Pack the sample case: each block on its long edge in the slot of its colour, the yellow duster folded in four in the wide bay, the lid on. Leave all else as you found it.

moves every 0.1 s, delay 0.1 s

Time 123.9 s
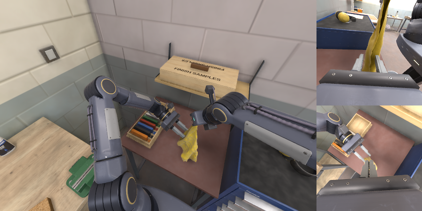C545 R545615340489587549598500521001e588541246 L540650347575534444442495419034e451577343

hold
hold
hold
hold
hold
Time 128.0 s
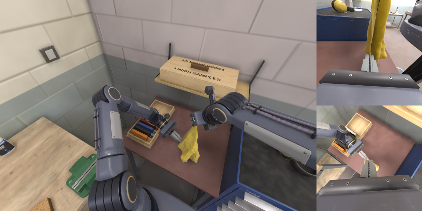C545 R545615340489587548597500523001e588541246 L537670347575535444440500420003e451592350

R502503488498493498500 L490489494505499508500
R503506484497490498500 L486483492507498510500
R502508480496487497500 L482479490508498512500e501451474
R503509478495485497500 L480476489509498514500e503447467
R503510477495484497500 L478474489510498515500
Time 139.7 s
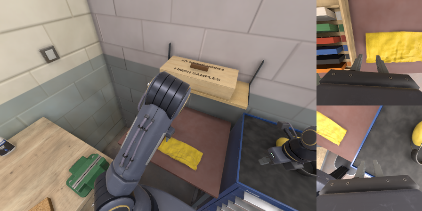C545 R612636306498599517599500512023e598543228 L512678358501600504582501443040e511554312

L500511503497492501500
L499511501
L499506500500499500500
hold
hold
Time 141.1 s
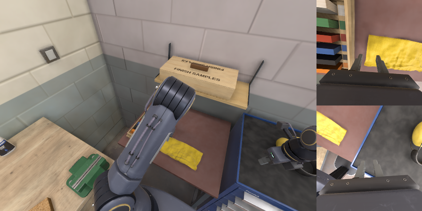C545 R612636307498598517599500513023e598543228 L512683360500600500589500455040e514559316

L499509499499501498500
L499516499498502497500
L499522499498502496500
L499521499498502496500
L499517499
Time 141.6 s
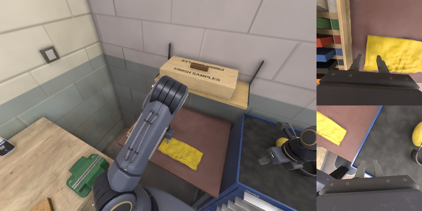C545 R612636307498598517599500512023e598543228 L512690359503600498588496453044e511563322

L500512499
L500508499500500499500
L499505500
hold
L499503500500500500460
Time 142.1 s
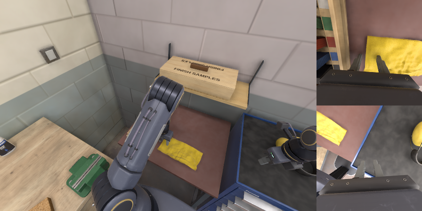C545 R612636307498598517599500512023e598543228 L512695360506600497587493452044e510566327

L499502500500500500460
R498499500 L499502500500500499460
hold
L501502498499500499465
hold
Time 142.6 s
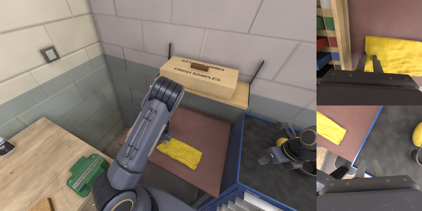C545 R612636307498599517599500513023e599543228 L512695360506600497587494452014e510566327

hold
hold
hold
hold
L500497499500500499500
L501490498
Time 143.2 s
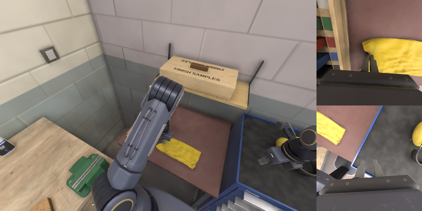C545 R612636307498598517599500512023e598543228 L512695360506600496587493452003e509566328

L505477496499500498500
L509466494498500497500e498479478
L516461490
L522462486500500501500
L528466482502500504500
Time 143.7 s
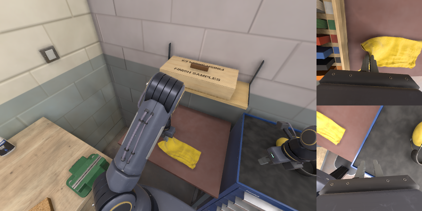C545 R612635307498599517599500512023e598543228 L517683357510599495587489452003e509558318

L533473480503500506500
L537482477505500508500
L537491477506500510500
L538502477507501511500e543521451
L535512479507500512500
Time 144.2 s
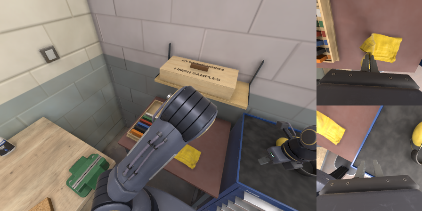C545 R612636307498599517599500512023e598543228 L535670347497600502587503452003e522554294

L533520479507500512500
L530524481507500511500
L525525484505500509500
L519524488504500506500
L515524490503500504500
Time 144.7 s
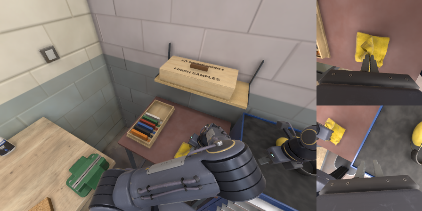C545 R611635307498598517599500512023e598543228 L552680337476596513584527453003e542572275

L512523492502500503500
L508518494501500502500
L505513496501500502521
L502506498
hold
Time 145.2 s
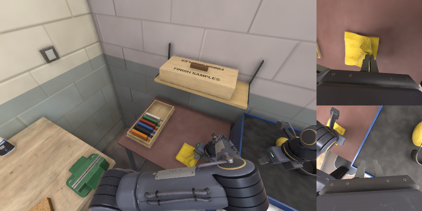C545 R611635307498598517599500512023e598543228 L558691334470594516582534455003e548584272

hold
hold
hold
L500499499
L504499497
L507497494500500500520
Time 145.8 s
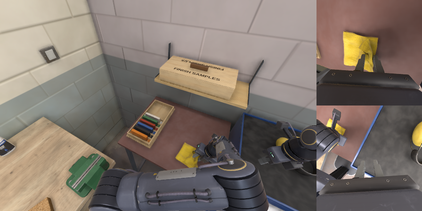C545 R611635307498598517599500512023e598543228 L559691333470594517582534455024e549585271

L507485494e498495492
L504473497501501498500e493486490
L494473503504502493500
L482482510507502488500
L477491513508502485500
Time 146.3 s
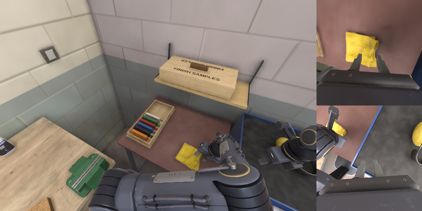C545 R611636307498599517599500512023e598543228 L561683332474595519583532454044e546579267

L477498513508503484500
L478501512509503484500
L478501512509502484500
L477501512509502485500
L477500513509503486500
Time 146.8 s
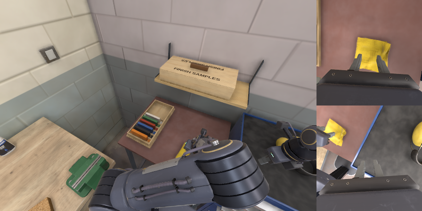C545 R611635307498598517599500513023e598543228 L551682338499594533587517454044e535563275

L479499512508503486500
L483499510507502487500
L488498507505501491500
L493498504504501494500
L496499502
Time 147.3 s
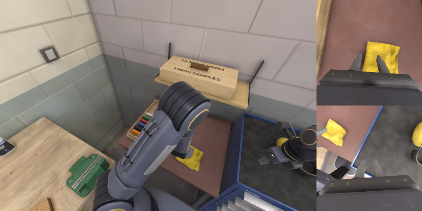C545 R612635307498598517599500512023e599543228 L540682344524585546588502452044e518555304

hold
hold
hold
L500504499499500499500
L500509499499501498500
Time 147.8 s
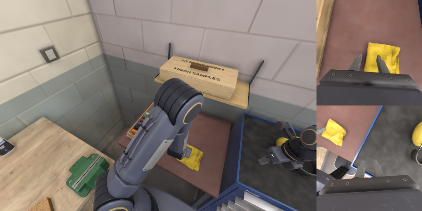C545 R612635307498598517599500512023e598543228 L539682344527584548587500451044e516555307

L500516500499502497500
L501521499498503497500
L501521499498502497500
L500517499499501498500
L499513499
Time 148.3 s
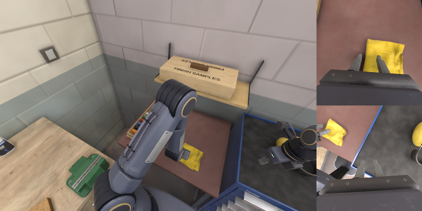C545 R612635307498598517599500512023e598543228 L540691344532584544586495449044e516563318

L499508499
L499504499
L499503499500500500460
L499503499499500500460
L499503499499500500460
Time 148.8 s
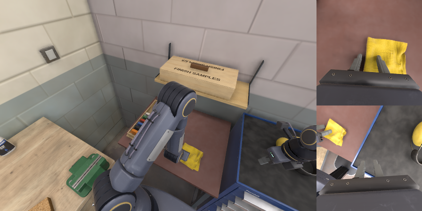C545 R612635307498598517599500512023e598543228 L540694344533583545585494448044e517567322

hold
L498503500500500501465
hold
hold
hold
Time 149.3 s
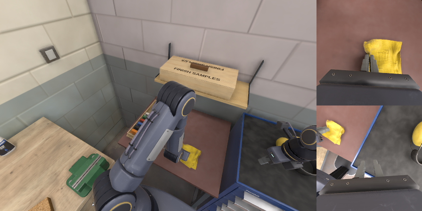C545 R612635307498598517599500512023e598543228 L540694344533583544585494448003e517567322

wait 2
L498501499
L499496499
L500488498
R499499499 L502478497
L504469496
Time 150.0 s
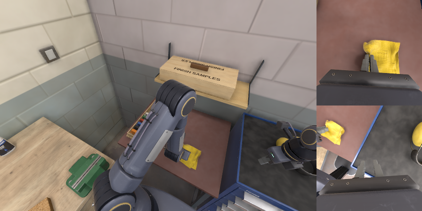C545 R612635307498599517599500512023e598543228 L541690344533584544585494448003e516564320

L506462495
L508457494501500500500
L509454493502499499500
L509452494502499499500
L509452498503499499500
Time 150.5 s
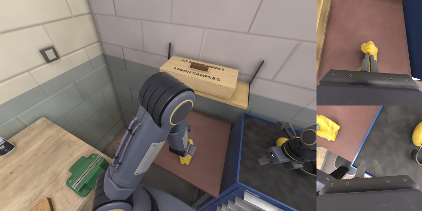C545 R612635307498599517599500512023e598543228 L545669341533583546586494449003e508547301

L507455510503499499500
L503462523504499499500
L498474537504499499500
L494487545504499499500
L490496549504499499500
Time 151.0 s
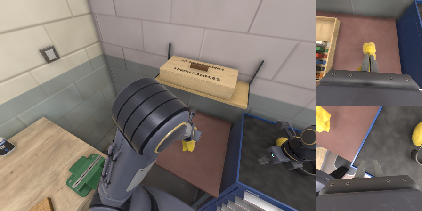C545 R612635307498598517599500512023e598543228 L547650350533580550586496449003e502540283

L490499548504499499500
L489499548504499499500
L489499549504499499500
L490500548504499498500
L490500547504499498500
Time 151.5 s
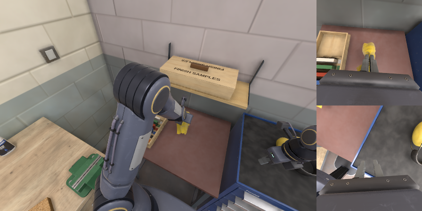C545 R612635307498598517599500512023e598543228 L542649376533576556587498451003e496543302

L488500546504499499500
L485500547504499499500
L481499544503499499500
L476498543503499499500
L471497539
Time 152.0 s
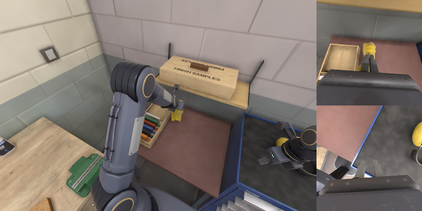C545 R612635307498598517599500512023e598543228 L533650404533571562588500453003e488550319

L467497535502499499500
L463497531
L459497527
L457496525
L458497522
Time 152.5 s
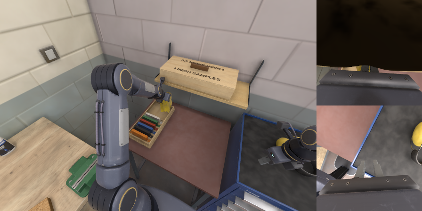C545 R612635306498598517599500512023e598543227 L514649421533570564588500453003e471556329

L461502520
L466507518
L473512514
L482514509
L489513504
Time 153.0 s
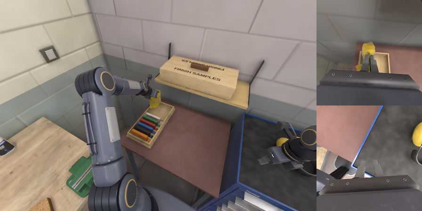C545 R612635307498599517599500512023e599543227 L497651430534570563588500453003e455563334

L494508502
L496507501500500501500
L497509501500500503500
L496518501501500506500
L498526500501500509500
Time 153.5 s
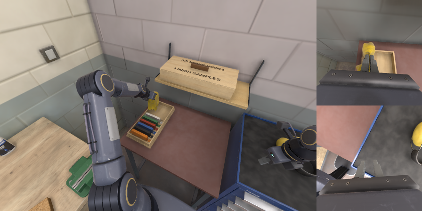C545 R612635307498599517599500512023e599543228 L493657432532570563588501453003e452567337

L508526494500499511500
L520522488500498513500
L526519484501498514500
L526520484501499514500
L523521486501499513500
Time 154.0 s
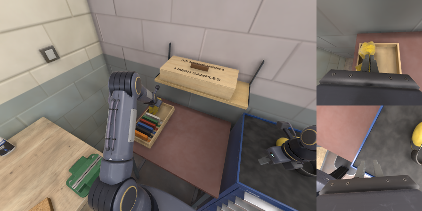C545 R612635307498599517599500512023e598543228 L501671428515575564586521455003e476568340

L520521488501498512500
L516519490501498510500
L514519491500499508500
L512519492500499507500
L510519493501499506500
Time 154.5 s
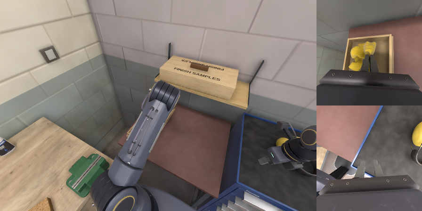C545 R612635306498599517599500512023e598543228 L510682423500577564582537456003e508576335

L508515494501499505500
L505509496500499503521
L502504497
hold
hold
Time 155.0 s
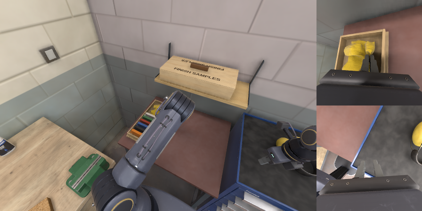C545 R612635306498598517599500512023e598543227 L514688421494576564580542458005e521584332

hold
hold
L500499500
L501496499
L503490497
L504480496
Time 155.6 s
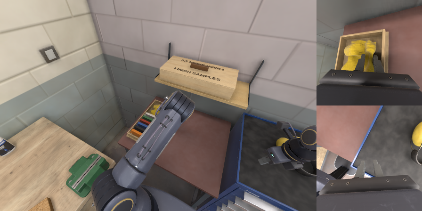C545 R612635306498599517599500512023e598542227 L514688421494576564580542458024e521584331

L505472496
L504468497
L503468498
L501475498
L501485499
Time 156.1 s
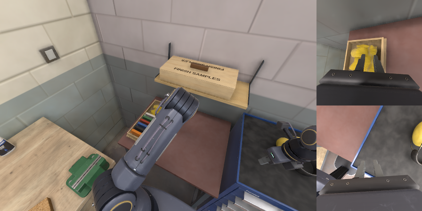C545 R612635306498599517599500512023e598543228 L516674419494576564580542458024e521575325

L500493499
hold
hold
hold
L496501500499500499490
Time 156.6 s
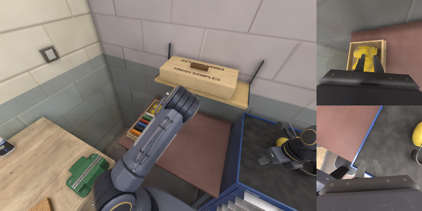C545 R612635307498598517599500512023e598543228 L517670419494576564580542458024e521572323

L491502501497500498500
L484504502493499496500e478495516
L478506503490499494500
L472507503488499493500
L468507504486498492500
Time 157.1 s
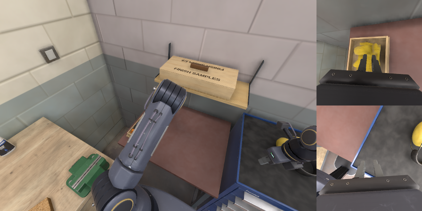C545 R612636307498598517599500512023e598543228 L509673420499583555583532455014e512570329

L468507504485498491500
L468507504486499491500
L471506503487499492500
L475505502489499493500
L483503501492499495500
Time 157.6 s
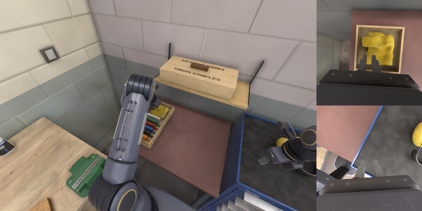C545 R612635306498598517599500512023e599543227 L493677422511594533588506452014e488571341

L490502500495499497500
L495501499
hold
hold
hold
hold
